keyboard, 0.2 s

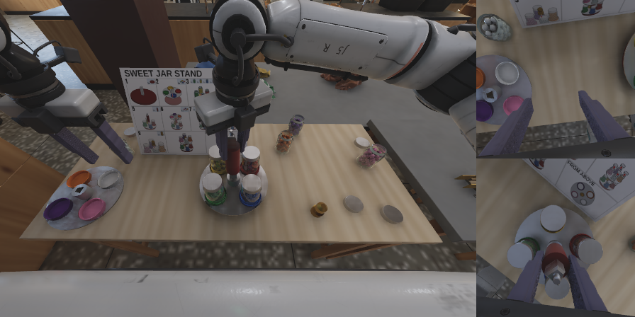R -15 307 258, -6 99 10, 86 0 52, 39. L -315 308 236, 0 100 0, 100 0 0, 76. Base. Head 0 53. Camera 496, 0 80 60, 100 0 0

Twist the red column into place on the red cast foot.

R> f4 x10
